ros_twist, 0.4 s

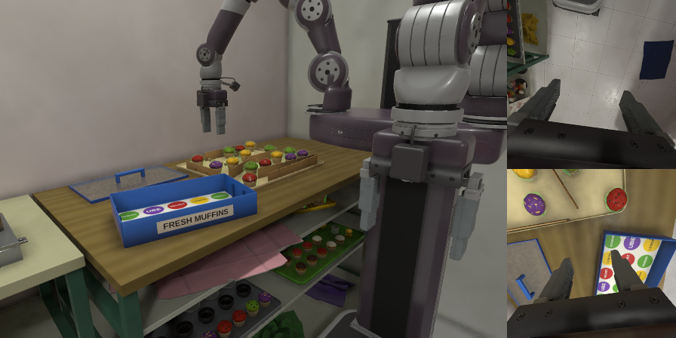R 228 -496 203, 0 0 -100, 0 100 0, 60. L 467 174 172, 0 0 -100, 0 100 0, 94. Base. Camera 849 275 358, -69 -66 -28, -69 72 -2

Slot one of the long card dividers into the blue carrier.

right_twist: {linear: {x: -0.185, y: 0.072, z: 0.035}, angular: {x: 0.00, y: 0.00, z: 0.02}}
right_gripper: {position: 0.060}
left_twist: {linear: {x: 0.000, y: 0.000, z: 0.000}, angular: {x: 0.00, y: 0.00, z: 0.00}}
left_gripper: {position: 0.094}
cmd_vel: {linear: {x: 0.000, y: 0.000}, angular: {z: 0.000}}
